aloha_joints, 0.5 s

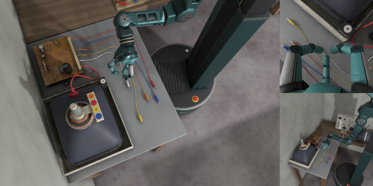R joints -11 6 93 62 -93 71, 428 227 77, 23 46 -86, 50 -81 -30, 20, tips 0 -18 137, 16 9 136, -16 9 136. Torso joints 696. Base. Camera 434 658 1066, -8 -32 -94, -99 9 5
[-0.192, 0.109, 1.628, 1.089, -1.624, 1.242, 0.14, 0.000, -0.018, 0.137, 0.016, 0.009, 0.136, -0.016, 0.009, 0.136, 0.696, 0.000, 0.000, 0.000]

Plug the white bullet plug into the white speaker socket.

[-0.209, 0.183, 1.440, 1.166, -1.617, 1.497, 0.14, 0.000, -0.019, 0.136, 0.016, 0.010, 0.136, -0.017, 0.010, 0.136, 0.696, 0.000, 0.000, 0.000]
